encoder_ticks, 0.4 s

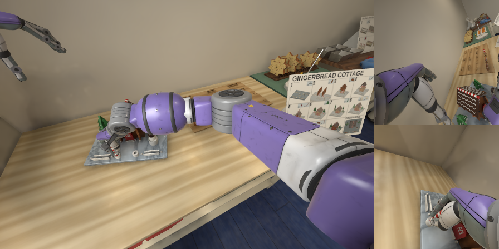R joints 97 15 -88 82 54 -50 35, 557 93 57, -2 4 -100, 75 66 1, 3, tips 15 37 124, 24 53 125, 7 56 125, -10 43 56. L joints 107 32 -39 70 82 -80 -21, 650 151 374, 17 -20 -97, -63 74 -26, 96, tips 15 12 123, 21 -106 124, 4 -106 125, -13 -107 122. Torso joints 427. Base. Camera 161 -34 511, 64 -30 -71, -43 -91 0
3152,2223,1042,2983,2660,1475,2443,3,15,37,124,24,53,125,7,56,125,-10,43,56,3261,2418,1610,2843,2981,1135,1813,96,15,12,123,21,-106,124,4,-106,125,-13,-107,122,427,0,0,2048

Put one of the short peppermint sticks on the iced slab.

3141,2220,1039,2973,2651,1485,2441,0,15,40,123,24,52,124,7,54,124,-10,42,56,3261,2418,1610,2843,2980,1135,1814,96,15,12,123,21,-106,124,4,-106,125,-13,-107,122,427,0,0,2048
